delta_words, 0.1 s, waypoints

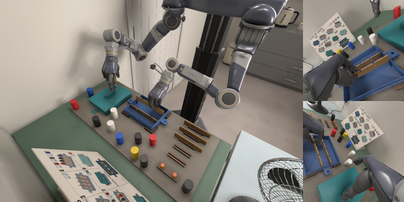R -187 485 645, 0 100 0, -5 0 -100, 96, tips 15 -12 123, 23 106 124, 6 106 125, -10 40 66, -21 39 59. L 18 572 558, -11 99 -6, 58 11 81, 0, tips 15 -40 124, 24 -52 126, 6 -53 125, -10 -43 56, -21 -39 53. Base. Camera 656, 1 70 72, 100 -2 0

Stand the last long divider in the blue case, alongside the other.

R right 0t500500500i500500500r500500501l500500500 L down 21 away 1 tipaway 0t502482492i498511496m500509496r500500500l501500500 B500500500
